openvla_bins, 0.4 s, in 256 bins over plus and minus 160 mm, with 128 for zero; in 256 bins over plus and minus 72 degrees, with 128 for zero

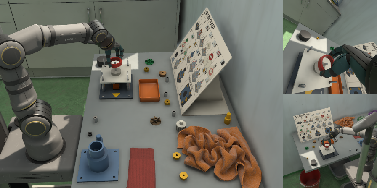R -114 -139 1246, 1 77 63, 50 -55 66, 51, tips 12 8 105, 18 71 105, 3 71 105. Base. Camera 809, -1 -77 -63

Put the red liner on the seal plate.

128 137 136 128 127 127 115 128 128 128 128 128 128 128 128 128 128 128 128
